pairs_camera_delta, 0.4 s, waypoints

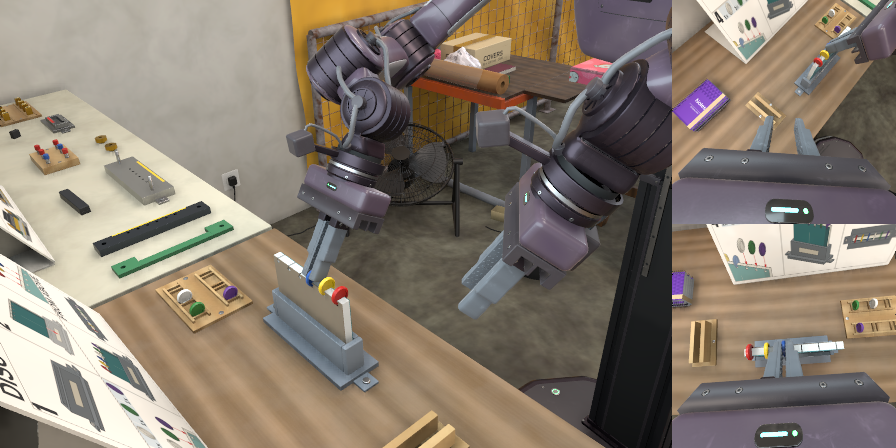R -25 57 720, -35 92 16, -62 -36 70, 4. L 133 64 547, -45 69 57, 26 -51 82, 30. Base. Camera 1402, -7 -86 -51

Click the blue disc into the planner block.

R: position x=+1 y=+1 z=+2 rotation rx=+0.1 ry=-0.4 rz=-0.2 grip=-4 | L: position x=+0 y=+0 z=+0 rotation rx=-0.1 ry=+0.7 rz=+0.4 | base forward=+0 left=+0 turn_left=+0.0
